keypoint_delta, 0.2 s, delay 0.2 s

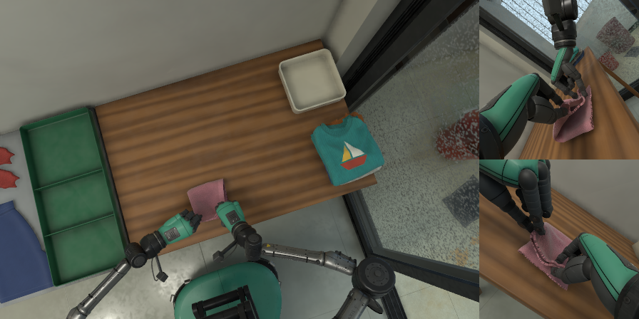R -67 1132 2, -26 96 6, -43 -17 88, 0, tips 15 36 125, 16 55 126, 6 44 69, -10 40 61, -21 40 55. L -137 1083 -14, 39 80 46, -80 54 -28, 0, tips 16 -36 125, 16 -53 126, 7 -45 63, -10 -43 56, -22 -42 51. Base. Camera 1164, 0 99 17, 100 0 0

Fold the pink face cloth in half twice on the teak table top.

R502490502498499499497499499t501511496i502488496m500500497r500500498l500500498 L500502499t500486495i502513495m500500500r500500500l500500500 B500500500
